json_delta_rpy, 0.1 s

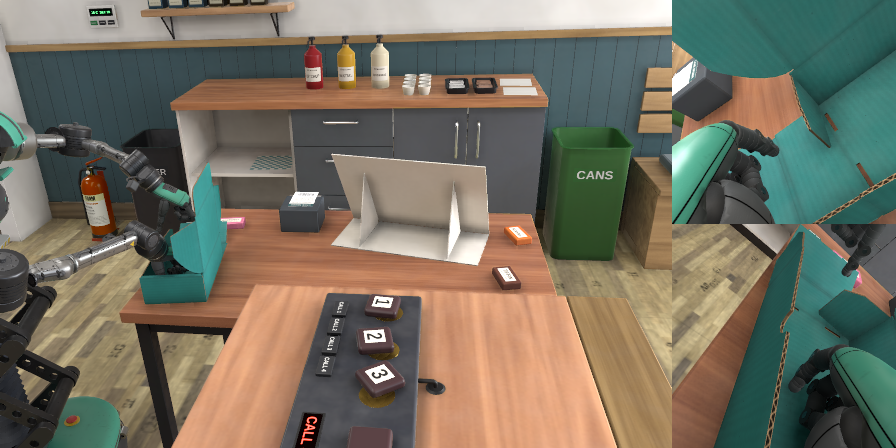R 500 -20 12, 1 -1 -100, 29 96 0, 45, tips 16 7 119, 13 91 120, 6 43 74, -10 40 66, -21 39 60. L 505 204 69, -3 1 -100, -100 8 3, 72, tips 15 13 123, 16 -106 123, 6 -44 74, -10 -40 66, -21 -39 60. Base. Camera 831 -1430 814, 7 90 -43, 99 -10 -5

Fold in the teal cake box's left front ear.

{"right": {"grip": 0.46, "index": {"index_x": 0.7, "index_y": -0.9, "index_z": 0.1}}, "left": {"position": {"x": 11.0, "y": -2.4, "z": -4.3}}}
